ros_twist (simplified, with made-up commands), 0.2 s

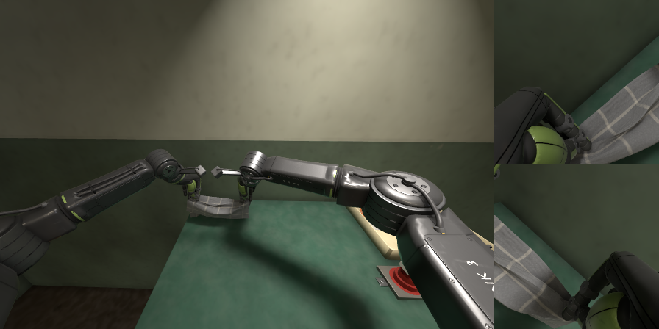R 612 38 916, 0 2 -100, 98 17 0, 0, tips 11 53 117, 20 39 121, 4 62 124, -12 47 121, -28 87 110. L 616 220 914, 0 -2 -100, -99 14 0, 0, tips 12 -53 120, 21 -45 124, 3 -61 125, -13 -49 121, -28 -51 109. Base. Camera 116 5 1305, 90 3 -44, 4 -100 0

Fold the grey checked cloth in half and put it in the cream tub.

right_twist: {linear: {x: 0.005, y: -0.010, z: 0.116}, angular: {x: 0.00, y: 0.00, z: 0.00}}
right_gripper: {position: 0.000}
right_thumb: {thumb_x: 0.000, thumb_y: 0.000, thumb_z: 0.000}
right_index: {index_x: 0.000, index_y: 0.000, index_z: 0.000}
right_middle: {middle_x: 0.000, middle_y: 0.000, middle_z: 0.000}
right_ring: {ring_x: 0.000, ring_y: 0.000, ring_z: 0.000}
right_little: {little_x: 0.000, little_y: 0.000, little_z: 0.000}
left_twist: {linear: {x: -0.004, y: -0.007, z: 0.115}, angular: {x: 0.04, y: 0.00, z: 0.00}}
left_gripper: {position: 0.000}
left_thumb: {thumb_x: 0.000, thumb_y: 0.000, thumb_z: 0.000}
left_index: {index_x: 0.000, index_y: 0.000, index_z: 0.000}
left_middle: {middle_x: 0.000, middle_y: 0.000, middle_z: 0.000}
left_ring: {ring_x: 0.000, ring_y: 0.000, ring_z: 0.000}
left_little: {little_x: 0.000, little_y: 0.000, little_z: 0.000}
cmd_vel: {linear: {x: 0.000, y: 0.000}, angular: {z: 0.00}}
